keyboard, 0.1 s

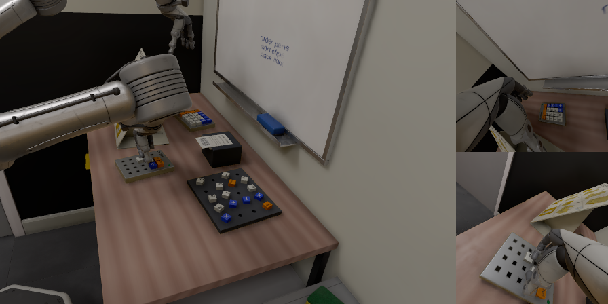R -233 576 884, 5 99 -10, -48 11 87, 15, tips 16 30 122, 17 75 126, 7 47 80, -10 44 71. L -141 266 1131, 0 100 0, -38 0 -92, 104, tips 9 10 133, 25 -112 135, 6 -113 135, -11 -113 131. Base. Camera 1379, 4 51 86, 100 -8 0

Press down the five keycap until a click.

R> d21 r7 s8 i1 e5 z4 index 0 0 -1
